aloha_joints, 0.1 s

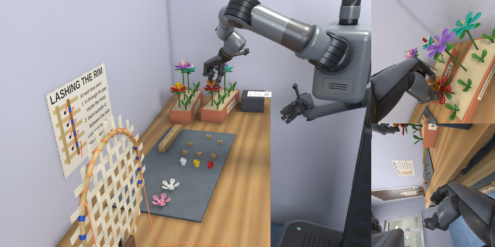R joints -43 15 -10 111 -75 83 -160, 217 -57 941, -34 83 44, 64 55 -53, 50, tips 17 13 124, 27 79 125, 6 80 125, -16 80 121. L joints 113 48 -105 100 -108 52 -115, 571 -1 1040, 12 14 -98, -94 33 -7, 14, tips 17 -24 124, 25 -65 125, 6 -44 74, -13 -40 65. Torso joints 682. Base. Camera -26 1328 1491, 45 -79 -41, -88 -47 -5
[1.974, 0.834, -1.839, 1.742, -1.892, 0.903, -2.007, 0.14, 0.017, -0.024, 0.124, 0.025, -0.065, 0.125, 0.006, -0.044, 0.074, -0.013, -0.040, 0.065, -0.756, 0.267, -0.177, 1.935, -1.314, 1.441, -2.796, 0.52, 0.017, 0.013, 0.124, 0.027, 0.079, 0.125, 0.006, 0.080, 0.125, -0.016, 0.080, 0.121, 0.682, 0.000, 0.000, 0.000]

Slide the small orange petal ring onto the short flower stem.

[1.969, 0.833, -1.842, 1.745, -1.904, 0.900, -1.997, 0.12, 0.017, -0.025, 0.124, 0.025, -0.064, 0.125, 0.006, -0.044, 0.073, -0.013, -0.040, 0.065, -0.756, 0.267, -0.177, 1.935, -1.314, 1.441, -2.797, 0.52, 0.017, 0.013, 0.124, 0.027, 0.079, 0.125, 0.006, 0.081, 0.125, -0.016, 0.080, 0.121, 0.682, 0.000, 0.000, 0.000]
